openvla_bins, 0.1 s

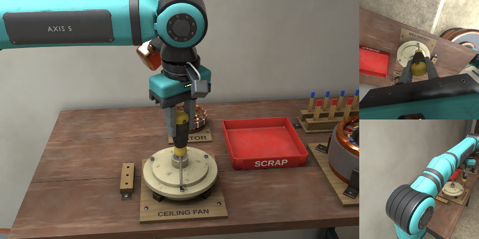R 1 14 739, -1 82 57, -82 32 -47, 31. Camera 639, -3 -84 -53

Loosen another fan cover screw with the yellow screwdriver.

128 128 128 129 163 151 50
